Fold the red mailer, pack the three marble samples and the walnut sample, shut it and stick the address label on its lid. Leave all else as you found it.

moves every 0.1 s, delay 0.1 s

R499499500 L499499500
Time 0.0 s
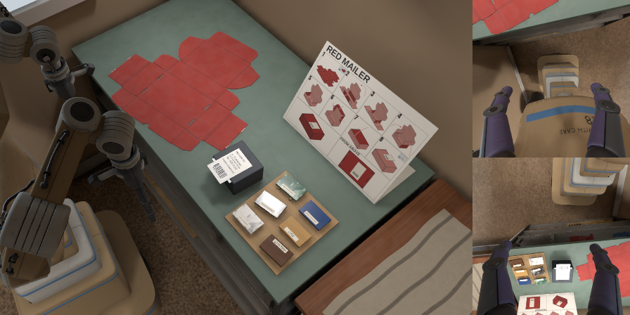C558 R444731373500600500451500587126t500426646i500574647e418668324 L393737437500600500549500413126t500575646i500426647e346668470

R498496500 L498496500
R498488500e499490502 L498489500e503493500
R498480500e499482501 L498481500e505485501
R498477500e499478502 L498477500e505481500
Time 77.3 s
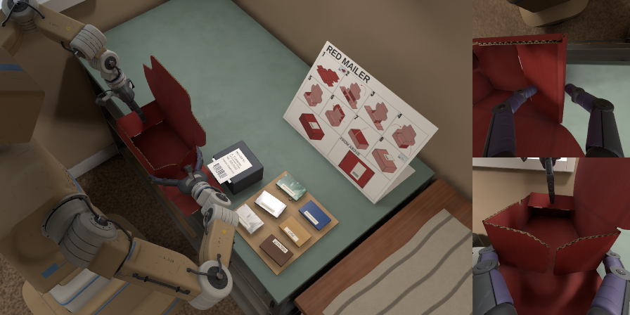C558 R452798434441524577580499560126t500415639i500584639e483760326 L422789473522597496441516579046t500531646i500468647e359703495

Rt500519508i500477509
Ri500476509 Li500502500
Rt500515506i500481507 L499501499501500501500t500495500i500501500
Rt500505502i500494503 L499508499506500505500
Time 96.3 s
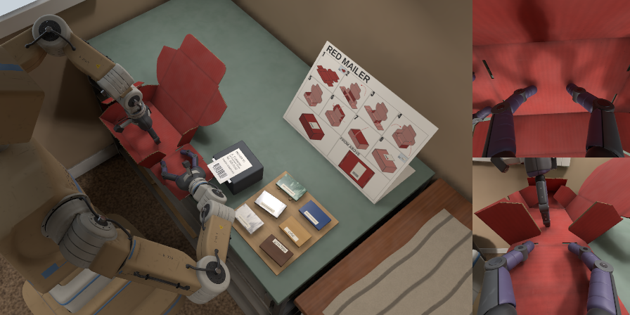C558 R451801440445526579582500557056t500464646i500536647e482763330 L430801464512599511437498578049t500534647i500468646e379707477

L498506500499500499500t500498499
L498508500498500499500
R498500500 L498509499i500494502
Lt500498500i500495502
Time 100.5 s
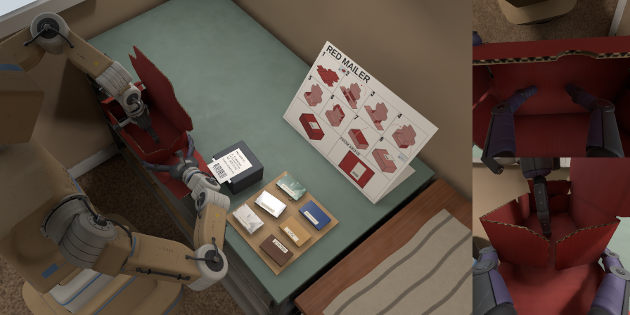C558 R445800448442525578580500560126t500416639i500583640e480766339 L430801463513599509438501578045t500531646i500469646e378707479

Rt500523508i500459510
Rt500519507i500466510
Rt500515506i500471509 Lt500495500
R498491502t500508504i500482507 L497507501
R498497502t500506503i500486506 L495494502
R498502501t500508504i500484507 L492478505
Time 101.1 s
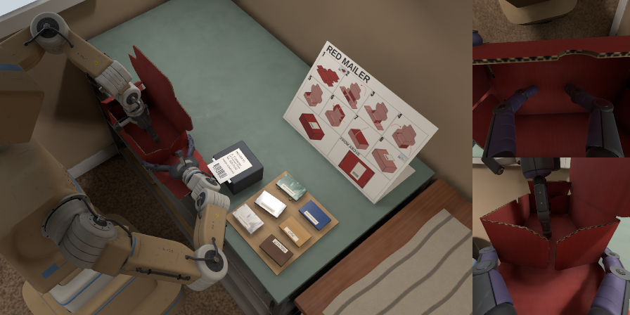C558 R445800448442524578580500560126t500415638i500584639e480766339 L430800463513599508438502578041t500528646i500470647e378707479

Rt500516507i500474509 L490459509t500502500i500500501
Rt500528510i500455510 L488447512500500500500t500504500i500499499
R499500499t500531510i500451509 L485446516498500499500i500499498e473467511
Rt500533510i500448509 L480453523495500497500e462473520
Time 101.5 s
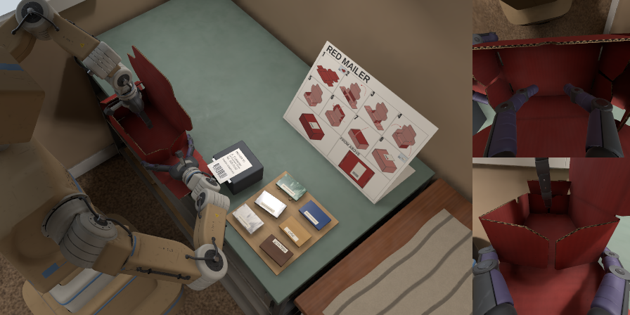C558 R445801448442524578580500560126t500415639i500583640e480766339 L426783468514599509437502578043t500529646i500470648e372697482

L471464534489500494500t500501500
L465473542485500491500
Ri500449509 L462478544483500489500
Rt500530510i500451510 L464483542481501488500
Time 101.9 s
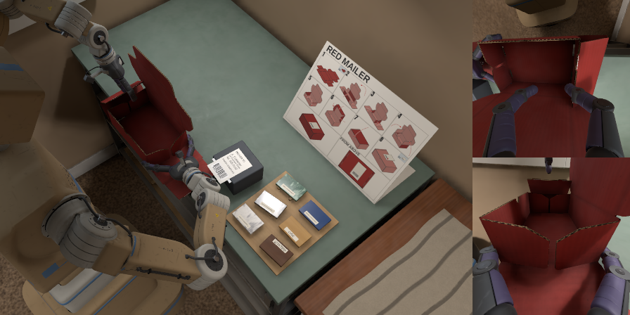C558 R445801448442524578580500560126t500416639i500583640e480766339 L414768483525597492439522576045t500531646i500470647e348691496

Rt500525509i500459510 L467498539476502485500
Rt500520508i500467510 L471513535472502481500
Rt500513506i500477509 L473524533468502478500e460548510
Rt500509504i500484506 L477533529466502476500e482551506
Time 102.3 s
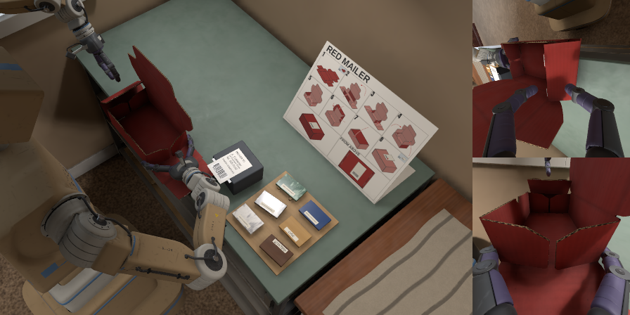C558 R445801448442524578580500560126t500416639i500583640e480766339 L401769499546577457451563561045t500531646i500470647e319705506

Rt500506503i500489505 L488544517467503476500
Rt500508504i500486506 L498548502471503478500
Rt500518508i500473509 L507534488483501487500
Rt500531510i500454510 L511516482
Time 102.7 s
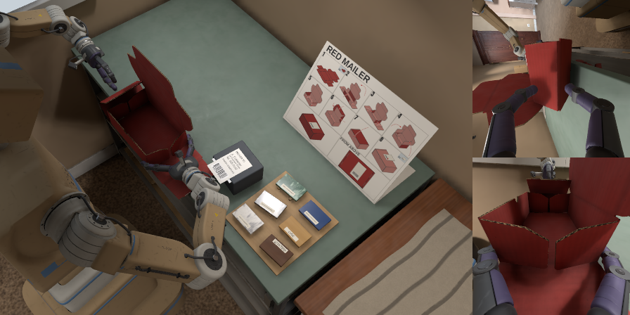C558 R445801448442525578580500560126t500414638i500584640e480766339 L397787504562533429479594526045t500531646i500470647e319729508

Rt500533510i500449509 L508504486499500499500
Ri500449510 L503500494
Ri500448510
hold
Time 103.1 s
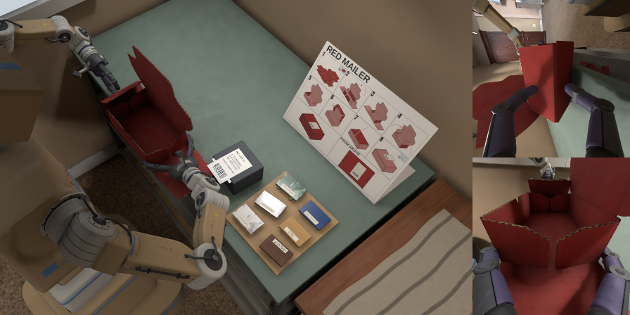C558 R444801448442524578580500560126t500417639i500584640e480766339 L400789500562530428481595524045t500531646i500470647e320735507

Rt500530509i500449510
Rt500526509i500455510
R500499498t500521508i500464510 L501499498
Rt500514506i500474509
Rt500509504i500482507
Rt500506503i500488505
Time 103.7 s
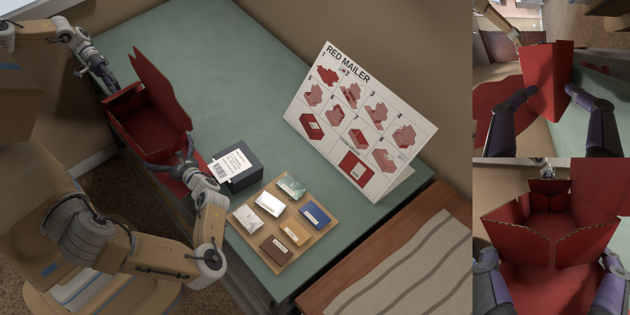C558 R445801448442524578580500560126t500416639i500584639e480766339 L401789500562530428481595524045t500531646i500470647e321735507

Rt500508504i500487506
Rt500517507i500474509
Rt500522509i500466510 L502497494
Rt500517507i500473509 L506496487501499500500
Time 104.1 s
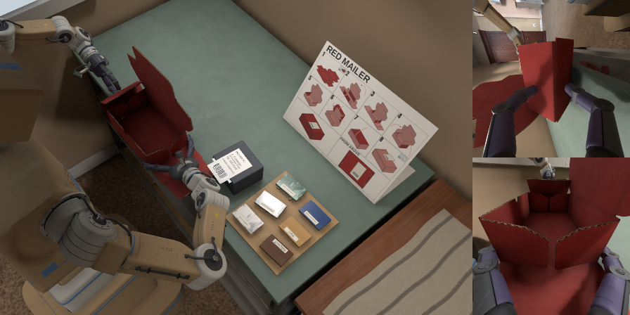C558 R445801448442524578580500560126t500415639i500584640e480766339 L401789500562530428481595524045t500531646i500470647e321735507

Rt500513506i500478508 L507494485501499501500
Rt500511505i500482507 L507490488503500502500
Rt500509505i500485507 L508488489505500504500
Rt500508504i500487506 L510488486508500507500
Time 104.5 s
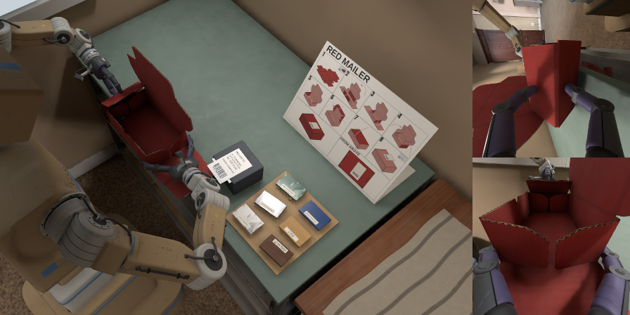C558 R445801448442524578580500560126t500415639i500584640e480766339 L404786495562534430479594527045t500531646i500470647e317733507

Rt500507504i500488506 L511490484514499511500
Rt500505503i500491504 L512491483521498516500
Rt500503502i500494503 L510495484527497519500
Rt500502501i500497502 L508500487532495520500e524465502
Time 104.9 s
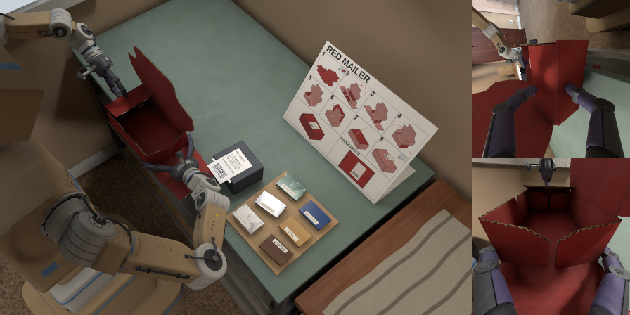C558 R445801448442524578580500560126t500414639i500585639e480766339 L408784489556556440464583543046t500532646i500470647e317726508

Rt500501501i500498501 L506503490533496520500t500498500
Rt500501500i500499500 L505504491531498520500
Ri500499500 L504506493527499519500
Rt500501500i500499500 L503508495522499516500
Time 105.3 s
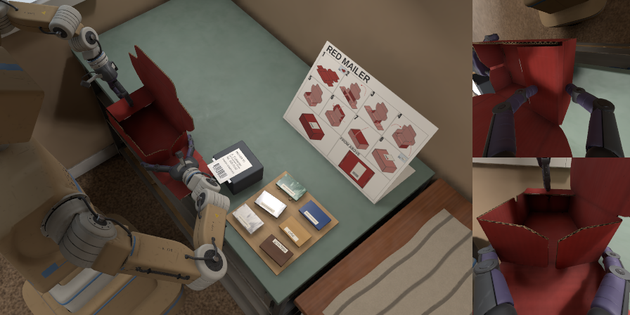C558 R445801448442524578580500560126t500413638i500587638e480767339 L411786486537590477443541571046t500532646i500469647e331712507

Rt500503502i500495503 L501506497515500511500t500498499
Rt500508505i500487507
Rt500515507i500476510
Rt500520509i500468512 L499500499
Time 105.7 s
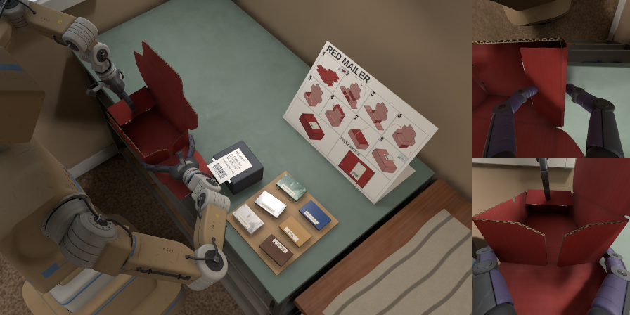C558 R445801448442524578580500560126t500412637i500588638e480767339 L411789486521598499438515577045t500531646i500469647e347707502

Rt500514506i500476509 Lt500499500
Rt500508504i500484507
Rt500505503i500490505 L499501499501500502500t500493499i500510498
Rt500503502i500493504 L500507500507499506500t500481495i500528491
